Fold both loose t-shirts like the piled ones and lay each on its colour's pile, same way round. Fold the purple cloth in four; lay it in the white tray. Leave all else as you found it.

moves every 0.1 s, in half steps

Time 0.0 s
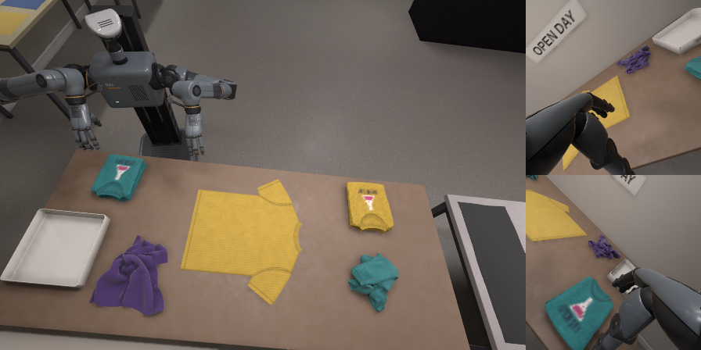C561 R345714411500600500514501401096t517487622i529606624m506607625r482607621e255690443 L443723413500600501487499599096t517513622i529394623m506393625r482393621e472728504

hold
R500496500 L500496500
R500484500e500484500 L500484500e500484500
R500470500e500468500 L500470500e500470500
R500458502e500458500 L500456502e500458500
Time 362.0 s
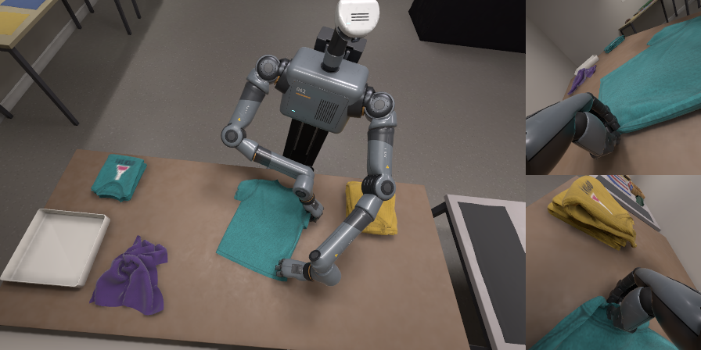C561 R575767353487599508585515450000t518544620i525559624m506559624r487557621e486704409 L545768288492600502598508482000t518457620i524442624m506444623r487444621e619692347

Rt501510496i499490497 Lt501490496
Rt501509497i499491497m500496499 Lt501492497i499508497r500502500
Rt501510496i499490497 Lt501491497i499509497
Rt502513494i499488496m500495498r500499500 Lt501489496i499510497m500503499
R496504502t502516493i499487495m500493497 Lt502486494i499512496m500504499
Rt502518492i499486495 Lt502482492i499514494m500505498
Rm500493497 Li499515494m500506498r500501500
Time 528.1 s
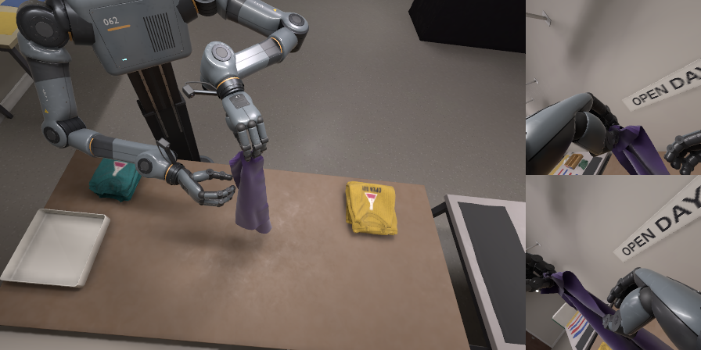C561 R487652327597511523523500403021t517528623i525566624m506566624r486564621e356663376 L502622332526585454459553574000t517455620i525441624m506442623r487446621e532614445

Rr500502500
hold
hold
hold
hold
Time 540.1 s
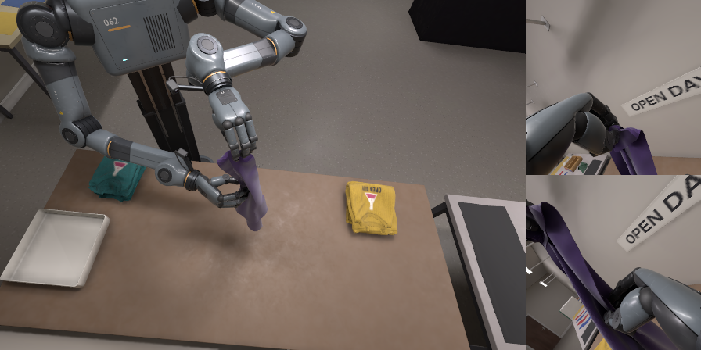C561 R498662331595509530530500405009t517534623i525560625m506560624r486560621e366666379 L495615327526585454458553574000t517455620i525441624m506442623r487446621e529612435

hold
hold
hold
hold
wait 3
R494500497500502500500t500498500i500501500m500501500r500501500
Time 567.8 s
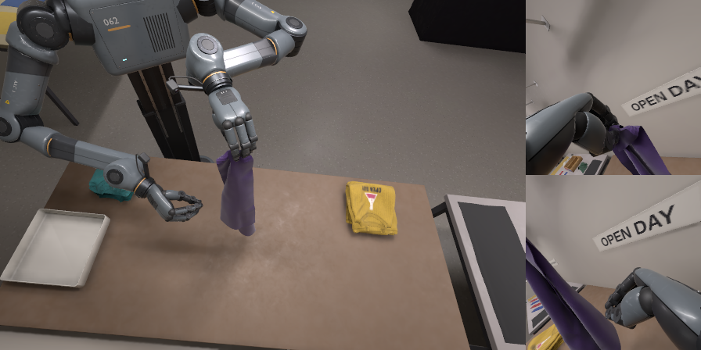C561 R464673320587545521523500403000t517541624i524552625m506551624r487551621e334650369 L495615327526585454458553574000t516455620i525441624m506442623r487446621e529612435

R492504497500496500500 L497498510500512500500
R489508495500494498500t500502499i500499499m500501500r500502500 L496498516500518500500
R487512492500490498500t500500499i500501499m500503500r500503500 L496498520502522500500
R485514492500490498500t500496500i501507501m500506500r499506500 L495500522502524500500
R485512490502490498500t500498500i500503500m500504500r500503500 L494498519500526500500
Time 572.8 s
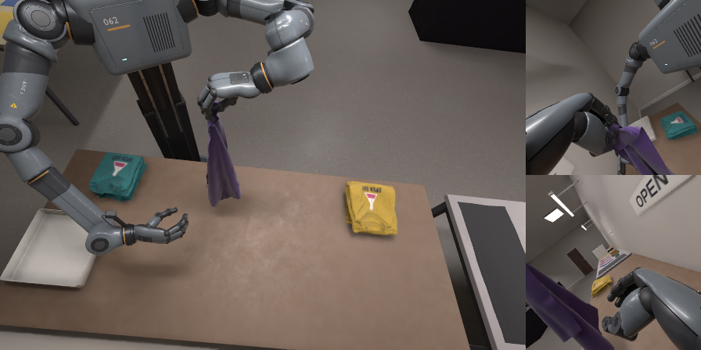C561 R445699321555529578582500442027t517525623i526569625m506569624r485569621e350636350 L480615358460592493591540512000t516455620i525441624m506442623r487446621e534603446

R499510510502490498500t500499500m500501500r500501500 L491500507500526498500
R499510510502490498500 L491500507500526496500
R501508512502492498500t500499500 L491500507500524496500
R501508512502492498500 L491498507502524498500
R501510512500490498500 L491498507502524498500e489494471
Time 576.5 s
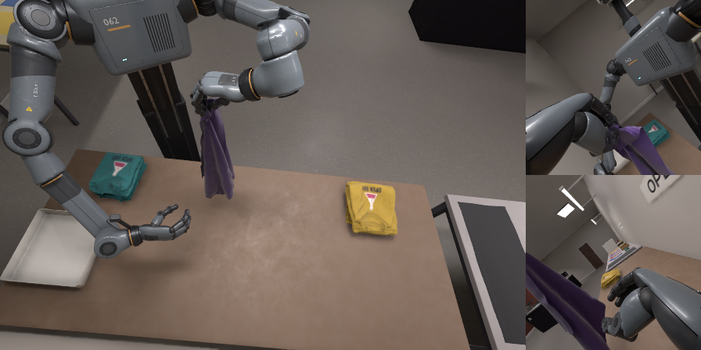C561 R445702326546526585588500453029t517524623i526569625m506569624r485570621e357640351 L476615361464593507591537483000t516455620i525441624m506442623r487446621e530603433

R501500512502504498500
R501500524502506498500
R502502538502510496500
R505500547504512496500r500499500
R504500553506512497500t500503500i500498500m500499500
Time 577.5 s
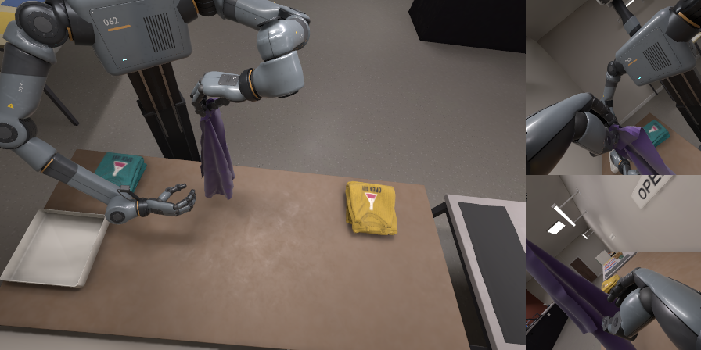C561 R448702347562517576578500437027t517525623i525568625m506569624r485569621e338643360 L476615361463593507591537483000t516455620i525441624m506442623r487446621e530603433

R505500543504510496500m500499500
R502500530504508498500
R502500514502504498500
hold
hold
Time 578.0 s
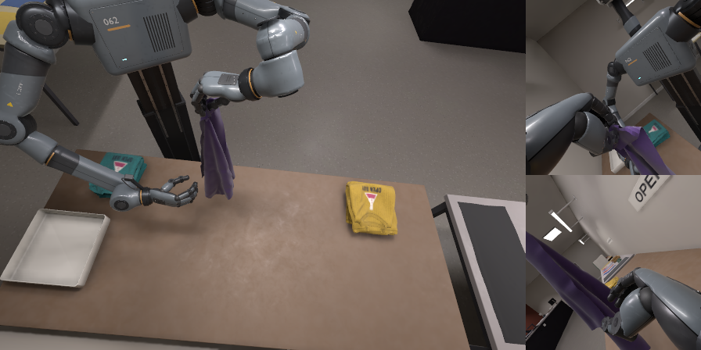C561 R449702353567514573574500432027t517525623i525568625m506568624r485569621e334646364 L476615362464593507591537483000t516455620i525441624m506442623r487446621e529603433

hold
R500500502
hold
Rt500501500r500499500
R506502503t500503500i500498500
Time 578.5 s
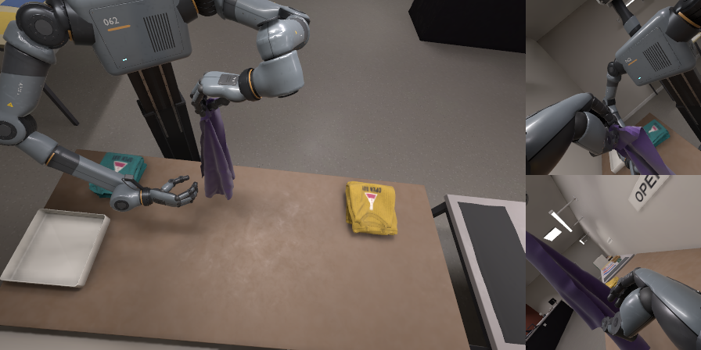C561 R449702353567514573574500433027t517525623i525568625m506568624r485569621e334646364 L476615361464593507591537483000t516455620i525441624m506442623r487446621e530603433

R512504503500496500500t500501500i500499500
R519506508500494500500t500502500i500498500m500499500
R523506511500492500500t500505499i500496499m500498500r500499500
R522506515500492500500t500501500i500499500m500500501
R520506514500492502500t500498500
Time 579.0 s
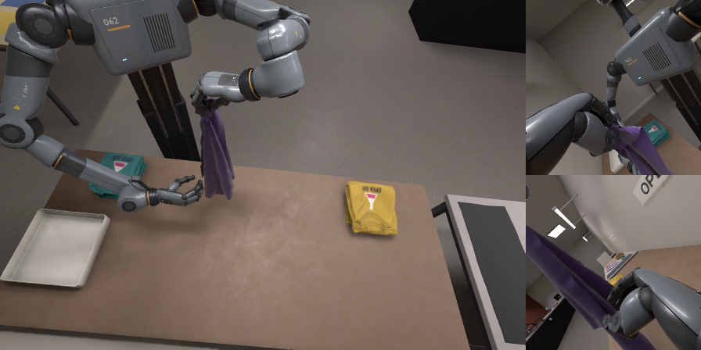C561 R454703356563513577577500437020t517529623i525565624m506567625r486567621e340647363 L476615361464593507591537483000t516455620i525441624m506442623r487446621e530603433

R516504518500492502500t500498501m500499500
R514502520498492500500t500498500r500499500
R513502524500492500500t500503500i500498500m500498499
R513500526500492500500t500501500i500499500m500499500r500499500
R511500525t500503500i500498500m500499500r501494500
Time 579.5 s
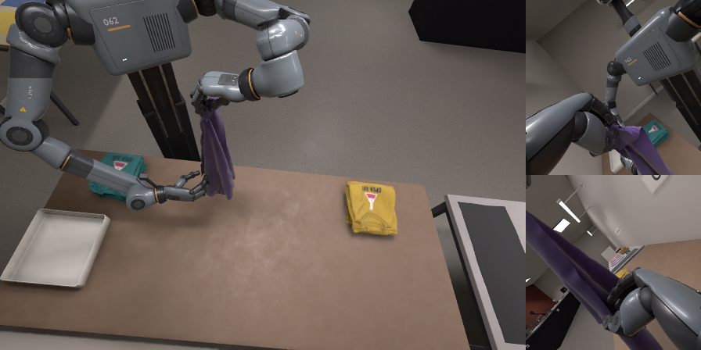C561 R458704362557514581582500443020t517528623i525565625m506566624r486566621e344648361 L476615361464593507591537483000t516455620i525441624m506442623r487446621e530603433

R509500523t500500501i500501500r500499500
R506500521i500501500
R502500514t500499500i500501500
R501500508
hold
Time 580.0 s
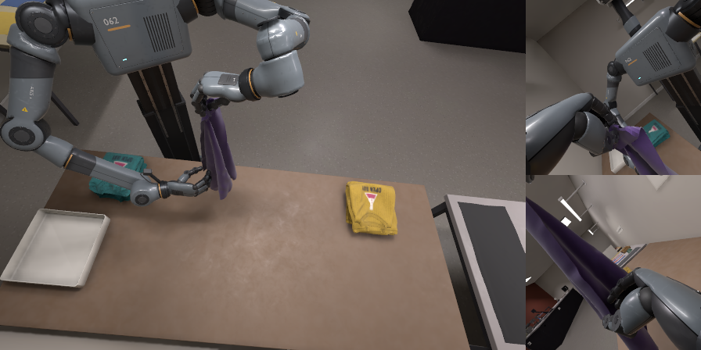C561 R459704366556514581582500443020t517528624i525565625m506565625r486565621e344649362 L476615361464593507591537483000t516455620i525441624m506442623r487446621e530603433

hold
hold
hold
hold
hold
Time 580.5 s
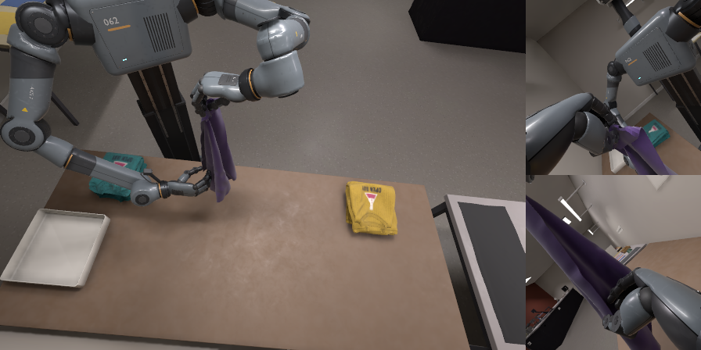C561 R460704366556514581582500443020t517528623i525565625m506565625r486565621e344649362 L476615361464593507591537483000t516455620i525441624m506442623r487446621e530603433

hold
hold
hold
hold
hold
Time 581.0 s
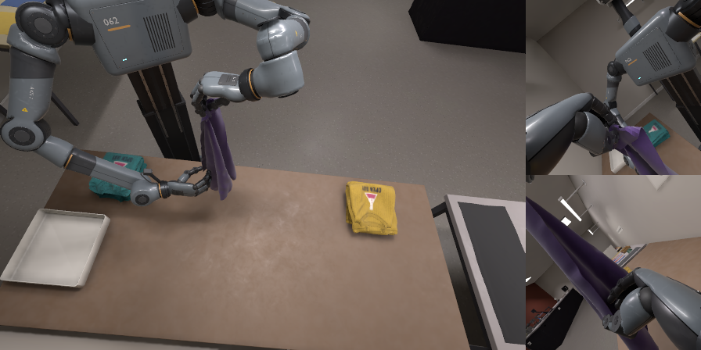C561 R459704366556514581582500443020t517528623i525565625m506565625r486565621e344649362 L476615361464593507591537483000t516455620i525441624m506442623r487446621e530603433

hold
hold
hold
hold
hold
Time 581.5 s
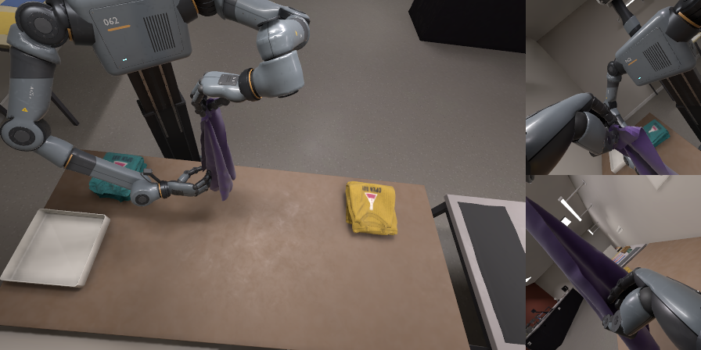C561 R459704366556514581582500443020t517528623i525565625m506565625r486565621e344649362 L476615361464593507591537483000t516455620i525441624m506442623r487446621e530603433

hold
hold
hold
hold
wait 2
R498500502t500501500i500499500r500496500
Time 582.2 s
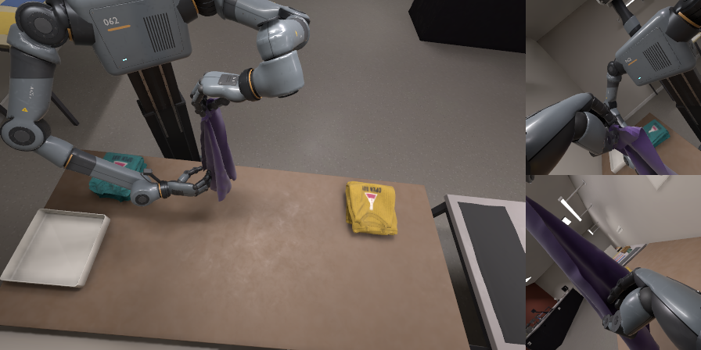C561 R459704366556514581582500443020t517528623i525565625m506565625r486565621e344649362 L476615361464593507591537483000t516455620i525441624m506442623r487446621e530603433

R496500504t500506498i500496499m500498499r501494500
R496500504t500502500i500498500m500498500r500498500
R496500502t500503500i500498500m500499500r500497500
Rt501512497i500494498m500497499
Rt503523492i499487496m500493498r500497500
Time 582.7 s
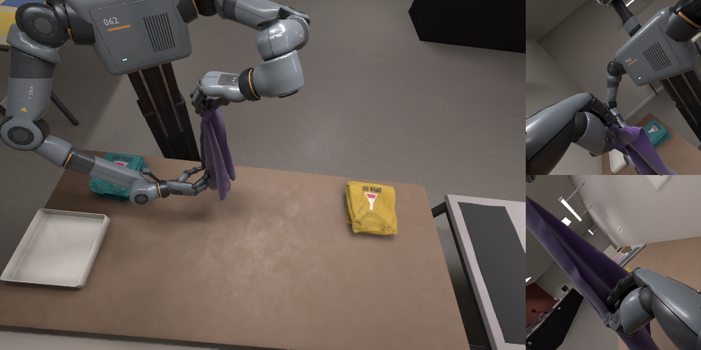C561 R459704367556514581582500443014t517532623i525562624m506563624r486560621e343649363 L476615361464593507591537483000t516455620i525441624m506442623r487446621e530603433

Rt503522491i499487495m500493497
Rt501512495i499493497m500495498r500498500
Rt501506498i499493498m500498500r500498500
Rt501499501i500497499m500500501r500498500
R500498502t501497502i500497500m500501501r500498500
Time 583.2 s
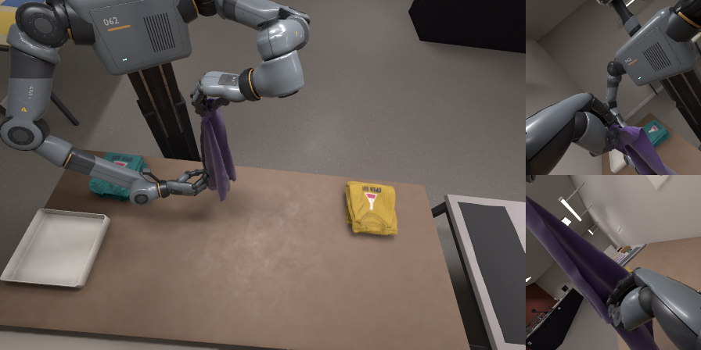C561 R459704367556514581582500443000t517547618i524556623m506556622r487557621e343649363 L476615361464593507591537483000t516455620i525441624m506442623r487446621e530603433

Rt500495502i500498500m500501501r500498500
Rt500494503i500499500m500501501
Rt500494502i500500501r500498500
Rt500495502i500501501m500501501
hold
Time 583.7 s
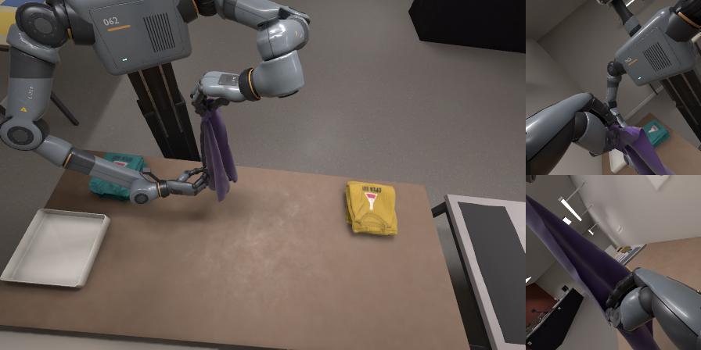C561 R459704367556514581582500443002t517539622i524557624m506558624r487554621e343649363 L476615361464593507591537483000t516455620i525441624m506442623r487446621e530603433

Rt500497501i500501500
Rt500498501r500499500
R500500500t500498501
hold
hold
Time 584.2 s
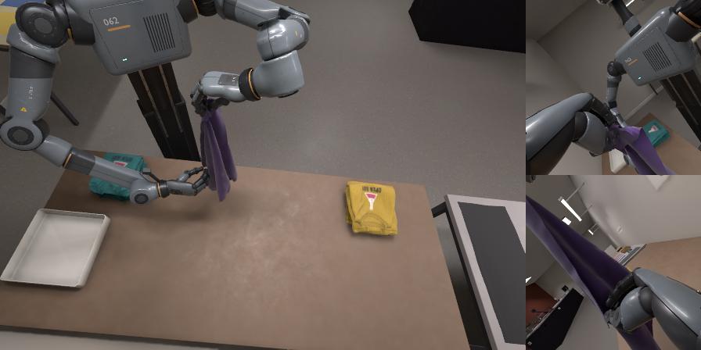C561 R459704367556514581582500443005t517536623i524557624m506558624r487553621e343649363 L476615361464593507591537483000t516455620i525441624m506442623r487446621e530603433

hold
hold
hold
hold
hold
hold
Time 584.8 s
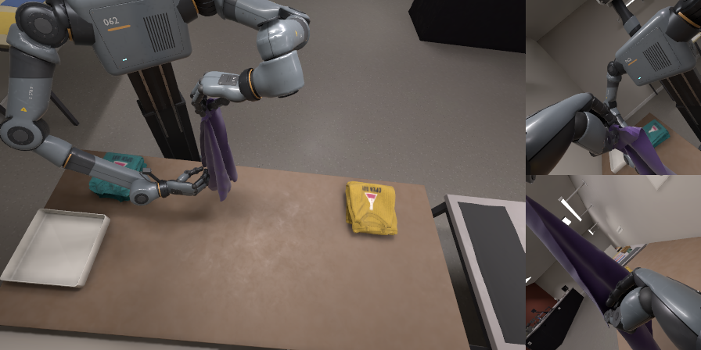C561 R459704367556514581582500443005t517536623i524557624m506558624r487553621e343649363 L476615361464593507591537483000t516455620i525441624m506442623r487446621e530603433

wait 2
R498500500t500499500i500501500r500501500
R496500502t500498500i500502500m500501500r500504500
Rt500493500i501507500m500506500r499507499
R496500504t500497500i500503500m500503500r499508500
R494500503t500493500i501507500m500507500r499508500
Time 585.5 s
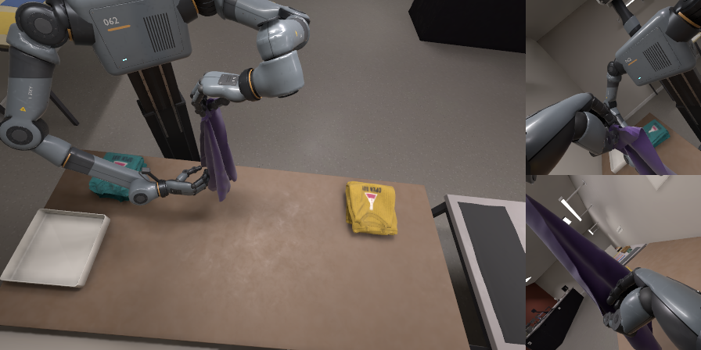C561 R458704367556514581582500443014t517531623i525562624m506562624r486561621e342649363 L476615361464593507591537483000t516455620i525441624m506442623r487446621e530603433

R494500503t500497500i500503500m500503500r499506500
R494498503t500492500i501507500m500507500r499509500
R494498503t500497500i500502500m500502500r500504500
R494500501t500493500i501507500m500507500r499507500
R494500501t500497500i500503500m500503500r500503500
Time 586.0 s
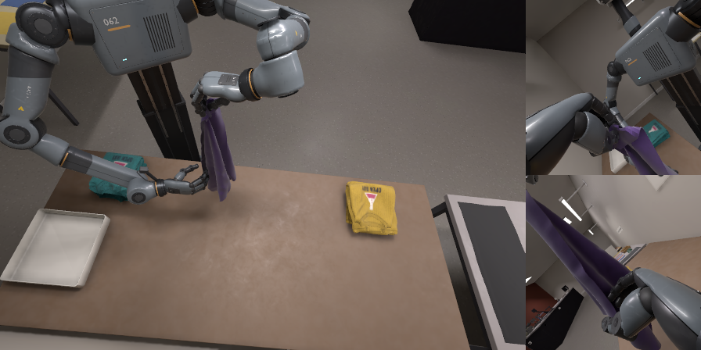C561 R456704368556514581582500443031t517523623i526570624m506571624r485571621e341648363 L476615361464593507591537483000t516455620i525441624m506442623r487446621e530603433

R494500501t500493500i501507500m500507500r499507500
R494500503t500497500i500502500m500502500r500502500
R494500503t500495500i500505500m500505500r500505500
Rm500503500
hold
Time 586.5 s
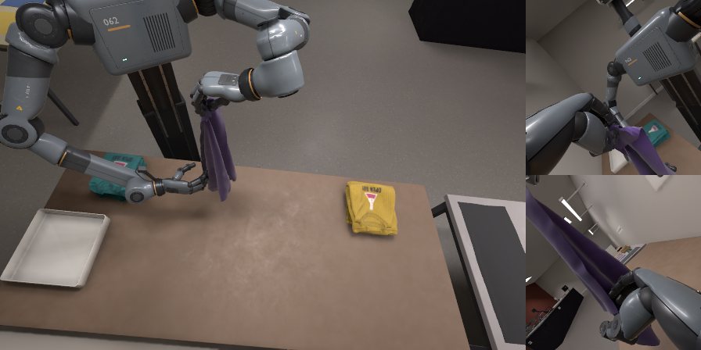C561 R455704368556514581582500443043t517517623i526577624m506577624r485577621e339648364 L476615361464593507591537483000t516455620i525441624m506442623r487446621e530603433

hold
hold
hold
hold
hold
